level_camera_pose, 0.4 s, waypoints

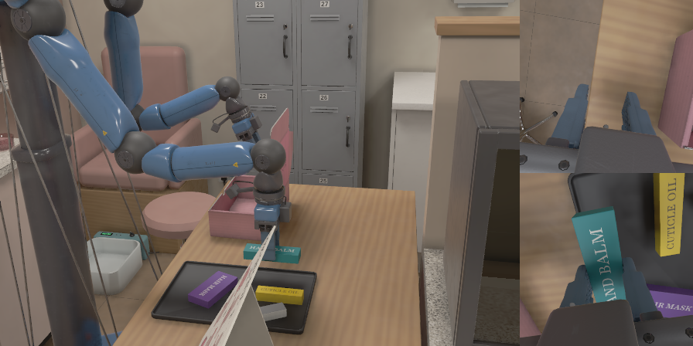R 2 654 1148, 0 100 0, -22 0 -98, 35. L -24 628 1695, 39 91 -10, -24 0 -97, 40. Base. Camera 730, -1 38 93, 100 3 0
R501664537500600500478500402035 L494657674539591490476500403040 B500500500

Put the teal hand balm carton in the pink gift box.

R474655561504600499478500403033 L494657674540591490476500403040
